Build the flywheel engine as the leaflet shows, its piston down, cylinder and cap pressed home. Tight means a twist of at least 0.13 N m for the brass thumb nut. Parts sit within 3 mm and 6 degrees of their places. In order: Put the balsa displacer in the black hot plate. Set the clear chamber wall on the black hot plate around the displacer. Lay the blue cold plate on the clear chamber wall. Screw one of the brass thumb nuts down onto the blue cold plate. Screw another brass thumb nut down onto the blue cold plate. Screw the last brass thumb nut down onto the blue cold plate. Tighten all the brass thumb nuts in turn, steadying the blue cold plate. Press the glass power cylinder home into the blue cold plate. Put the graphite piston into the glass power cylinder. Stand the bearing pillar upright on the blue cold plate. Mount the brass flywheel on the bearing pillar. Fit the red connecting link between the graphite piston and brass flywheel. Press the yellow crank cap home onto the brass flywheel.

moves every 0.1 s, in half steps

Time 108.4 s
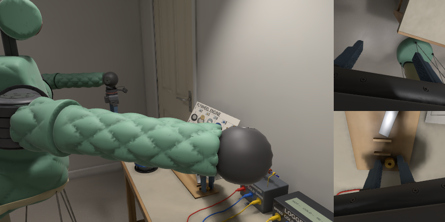C515 R535652486500600500581500559031e533557366 L418605614500600500540500409099e293552635

hold
hold
hold
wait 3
R495474503500496500500
R487454510500486500500
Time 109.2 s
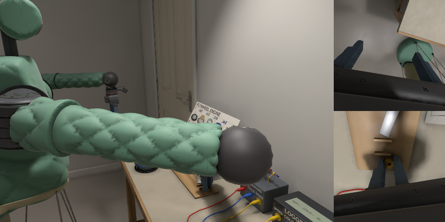C515 R535650487500600500580500560017e533556366 L418605614500600500540500409099e293552635

R472460529500468500500
R455478545500450500500
R448488553499440498500e517496569
R449490555500438500500e516494572
R448490553500440500500e514492573
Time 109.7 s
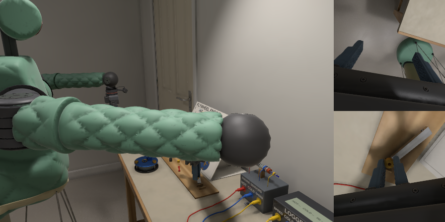C515 R524644499500600500546500589017e536553378 L418605614500600500540500409099e293552635

R448490553500440500500
R446488554500438500500
R446490554501440502500
R448490553501440502500
R450490552502442499500
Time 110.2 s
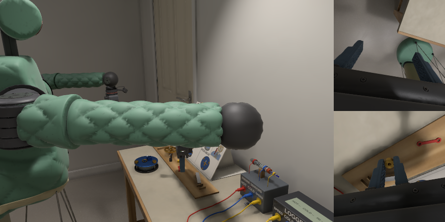C515 R509642514500600500490500599017e539551396 L418605614500600500540500408099e293551635

R452490549502446499500
R455490545500448500500e501494568
R457490545500450500500e499494569
R455490545500450500500e498494567
R452490549500446500500e496496575
